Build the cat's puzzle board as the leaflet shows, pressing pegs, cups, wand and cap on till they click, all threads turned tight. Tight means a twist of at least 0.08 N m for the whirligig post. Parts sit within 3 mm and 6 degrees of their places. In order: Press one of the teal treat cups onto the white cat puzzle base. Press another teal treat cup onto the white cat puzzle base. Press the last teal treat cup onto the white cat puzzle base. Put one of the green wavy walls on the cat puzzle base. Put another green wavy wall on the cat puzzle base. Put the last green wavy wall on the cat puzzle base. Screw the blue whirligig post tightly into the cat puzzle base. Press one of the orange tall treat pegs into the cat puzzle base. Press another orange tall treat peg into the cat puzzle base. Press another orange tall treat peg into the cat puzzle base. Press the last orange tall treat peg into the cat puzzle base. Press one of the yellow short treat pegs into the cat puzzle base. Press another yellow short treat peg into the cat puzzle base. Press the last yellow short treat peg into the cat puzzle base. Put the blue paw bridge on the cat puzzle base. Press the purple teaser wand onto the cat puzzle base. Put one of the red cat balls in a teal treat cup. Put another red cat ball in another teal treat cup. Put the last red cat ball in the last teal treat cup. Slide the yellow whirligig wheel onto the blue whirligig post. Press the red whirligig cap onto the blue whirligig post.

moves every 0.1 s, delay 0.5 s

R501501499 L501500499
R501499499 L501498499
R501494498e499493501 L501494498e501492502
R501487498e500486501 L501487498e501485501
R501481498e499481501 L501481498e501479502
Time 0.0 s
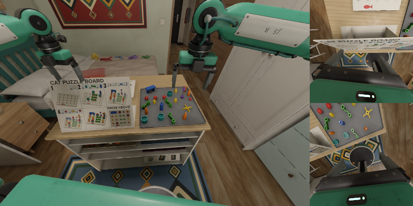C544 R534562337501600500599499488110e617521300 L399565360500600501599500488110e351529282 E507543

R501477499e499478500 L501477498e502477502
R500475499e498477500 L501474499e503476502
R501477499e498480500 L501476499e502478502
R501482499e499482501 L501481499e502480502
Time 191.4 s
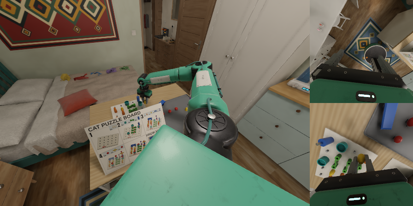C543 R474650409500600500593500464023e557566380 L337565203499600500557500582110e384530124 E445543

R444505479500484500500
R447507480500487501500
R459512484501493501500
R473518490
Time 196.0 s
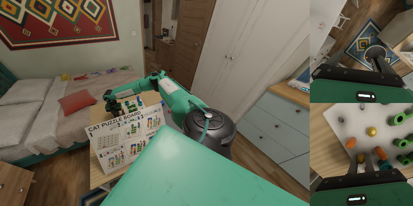C543 R421670391499600501599501517023e506579380 L337565203499600501557500582110e384530124 E445543

R502503499
R502501499
R502499499
R502498499
hold
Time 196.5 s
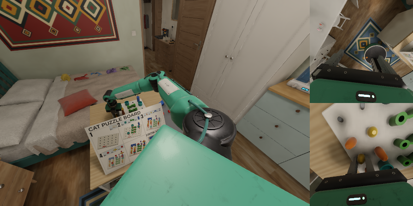C543 R421670392499600501599500517023e506579380 L337565204499600501557500582110e384530125 E445543

hold
R502498499499500500512
hold
hold
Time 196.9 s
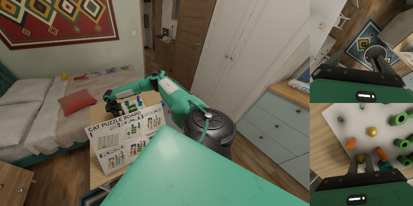C543 R421670391500600501599500517023e507579379 L338565203499600500557500582110e384530123 E445543

R501500500
R500498500
R500491500
R501480500
R502468499
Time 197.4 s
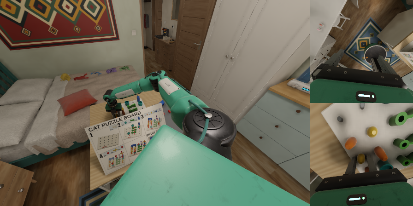C543 R422669391500600500599500517035e507579379 L338565203499600501557500582110e384530124 E445543

R504465500
R509471501
R522479503
R539485505500501499500
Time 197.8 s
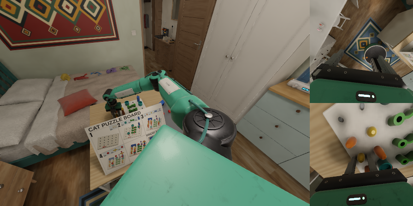C543 R421666391500600500599500517035e508577380 L338565203499600500557500582110e384530124 E445543

R551489507500502500500
R558494508500502500500e553491503
R560497508500502500503e553490500
R560498508500502499500
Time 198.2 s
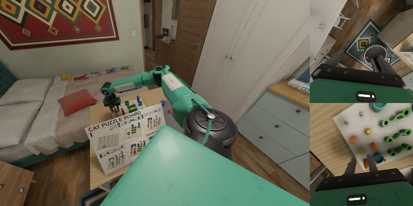C543 R424652391499600500599501517035e516571382 L338565203499600501557500582110e384530124 E445543

R560499507499502499500
R560499508499503500500
R560500508500503500500
R560501508
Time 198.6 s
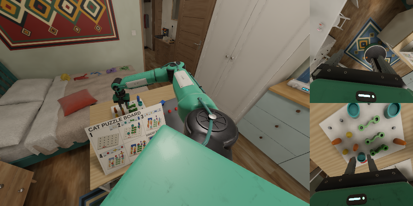C543 R447648394500600501599500514037e539567384 L338565203499600501557500582110e384530124 E445543

R560502508500502499500
R560502508500503499500
R560503508500503500500
R560503507500502500500
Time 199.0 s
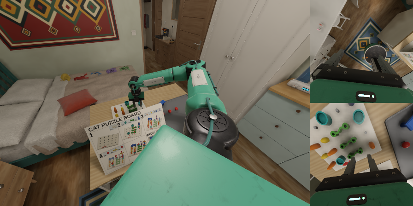C543 R473647398499600500599501510038e563564379 L337565203499600501557500582110e384530124 E445543

R560503507500502500500
R559504508500502500500e534495474
R559506508500502499500e532498474
R560506508500502499500
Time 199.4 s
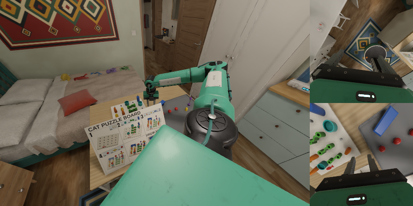C543 R499648401500600500600500507038e584562369 L337565203499600501557500582110e384530124 E445543

R559507508500502500500
R559509507500502500500
R558511507e517497480
R555514507500502500500e515500481
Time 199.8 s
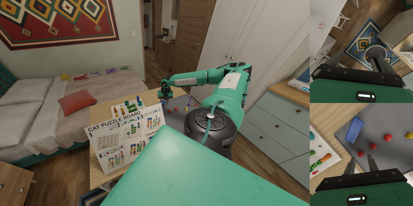C543 R526649405500600500600500504038e600560357 L337564203499600500557500582110e384530124 E445543

R546516506
R533517504501500499500
R519514502501500499500
R509510500
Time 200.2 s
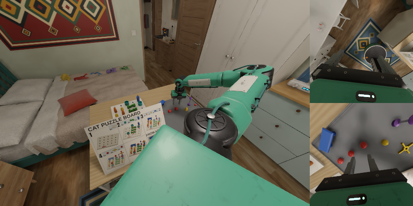C543 R552652408500600500600500501038e610558346 L337564204499600501557500582110e383529124 E445543

R503506500
hold
hold
hold
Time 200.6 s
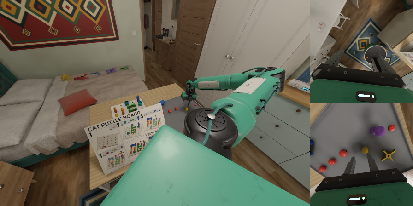C543 R569659411500600500600500500038e612558343 L337564204499600500557500582110e383529124 E445543

hold
hold
R500501498
hold
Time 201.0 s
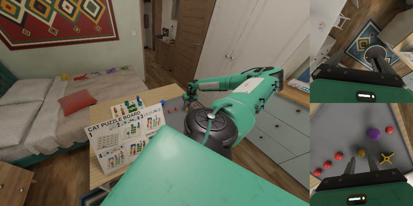C543 R571661411500600500600500500038e611558343 L337564204499600500557500582110e383529124 E445543

hold
R500500499
hold
R500502499
R501508500500504500500
R502515501500507500500
R501521501500505500500
R501524499e493506510
R500518499
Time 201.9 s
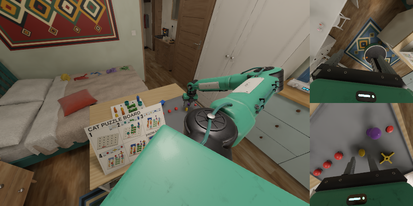C543 R570661411500600500600500499038e611558344 L337564204499600500557500582110e383529124 E445543

R500509499
hold
hold
R500500499500500500462
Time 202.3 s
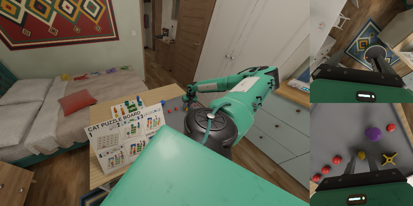C543 R571669411500600500600500493038e608559348 L337564204499600500557500582110e383529124 E445543

hold
R501501500
hold
hold
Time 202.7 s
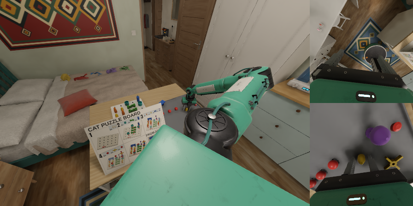C543 R571672411500600500600500493038e607560349 L337565204499600500557500582110e383530124 E445543

R500500499
hold
hold
R501494499
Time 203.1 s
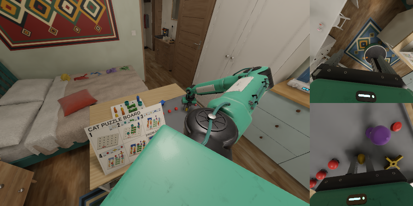C543 R571672411500600500600500493022e607560349 L337565204499600500557500582110e383530124 E445543

R500486499
R495478499
R487473499
R470475500
R454482500e491504512
R444487501500500500500
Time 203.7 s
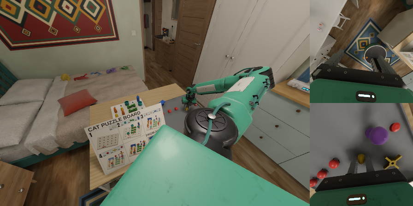C543 R571669411500600500600500493022e609559347 L337565204499600500557500582110e383530124 E445543

R441491501
R440494500
R440496500500501501500
R440497501
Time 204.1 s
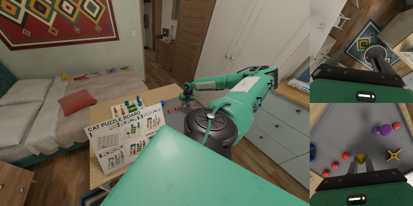C543 R558659412501600500600499493022e608559348 L337565204499600501557500582110e383530124 E445543

R440498501
R440499501
R440501501
R440503501
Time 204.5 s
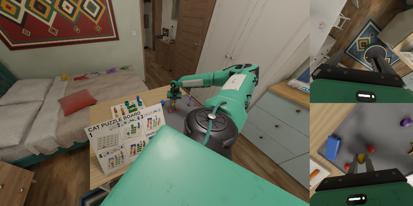C543 R532656412500600500600500492022e597561360 L337565204499600500557500582110e384530124 E445543

R441504500e451505523
R443506500e449503520
R447508501
R460512500
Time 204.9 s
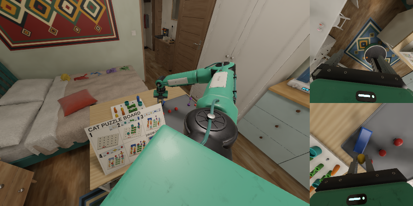C543 R505655414500600500600500492022e579564372 L337565203499600500557500582110e384530124 E445543

R474514500500500501500
R487511500
R496507499
R500504499
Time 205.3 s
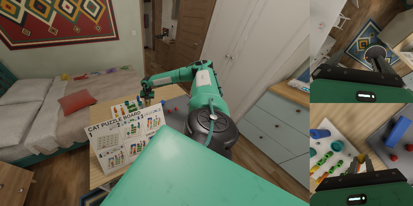C543 R480657414500600500600500492022e558565381 L337564203499600500557500582110e384530124 E445543

hold
hold
R501505498
R501509497
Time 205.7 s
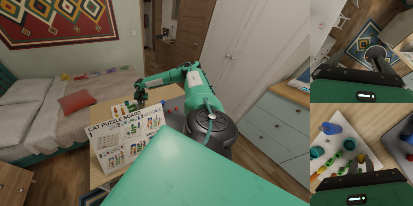C543 R472662414500600500600500492022e550567382 L338564203499600500557500582110e384530124 E445543

R501507497
R501504498
hold
R501501500
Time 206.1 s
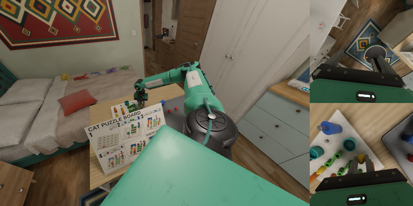C543 R472663414500600500600500492022e550568382 L337564203499600500557500582110e384530124 E445543

hold
hold
R501501499
hold
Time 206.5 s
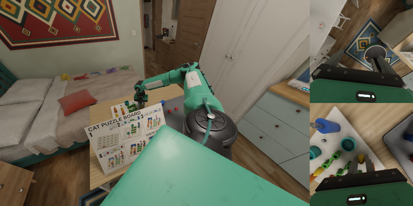C543 R472665414500600500600500492022e549569382 L337564203499600500557500582110e384530124 E445543

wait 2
R501501499
R501502499
R501504499
R501505499
R501506500
R501507499
R501506499
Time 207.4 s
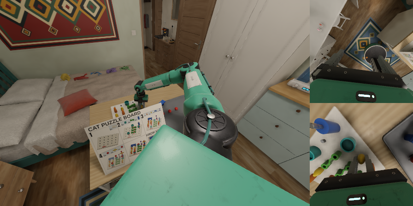C543 R472666414500600500600500492022e549569382 L337564203499600500557500582110e384530124 E445543

hold
hold
R501508499
R501512499
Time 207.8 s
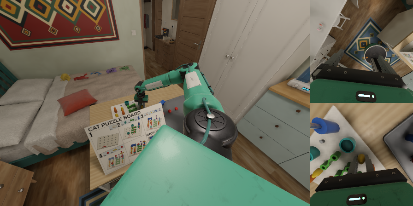C543 R472667414499600500600501492022e548570382 L337564203499600501557500582110e384530124 E445543

R501514499
R501513499
R501512499
hold
hold
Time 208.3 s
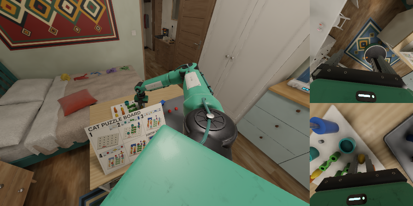C543 R472668414499600501600501491022e548570383 L337564203499600501557500582110e384530124 E445543

R501508499
R502503499
R501500499
R501498499
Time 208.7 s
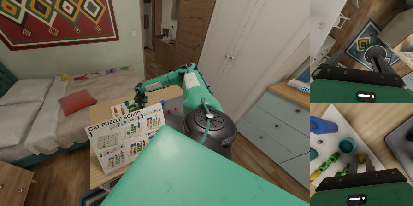C543 R472669415500600501600500491022e547571383 L337565204499600501557500582110e384530125 E445543

hold
hold
hold
hold
